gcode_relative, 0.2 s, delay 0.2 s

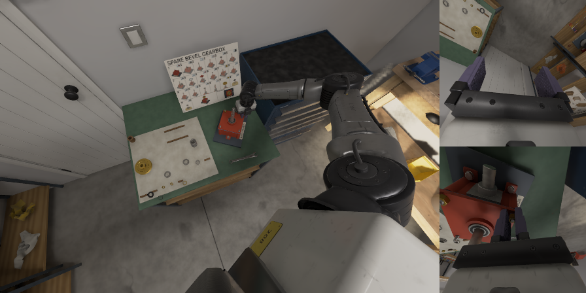R 445 -472 928, 0 0 -100, -51 -86 0, 12. L 486 395 1433, 0 0 -100, 0 100 0, 94. Base. Head -45 68. Camera 200 -40 1627, 26 -26 -93, -71 -71 0

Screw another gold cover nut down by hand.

T1 G91 G1 X0.0 Y0.0 Z0.0 A0.0 B0.0 C-22.3 S8.0
